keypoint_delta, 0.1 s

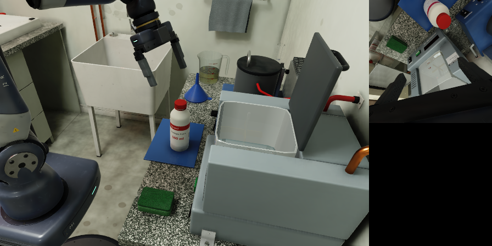R -35 312 642, 39 89 -23, 63 -8 77, 110. Camera 646, 2 60 80, 100 -3 0

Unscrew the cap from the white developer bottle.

R525511510446527555508497471
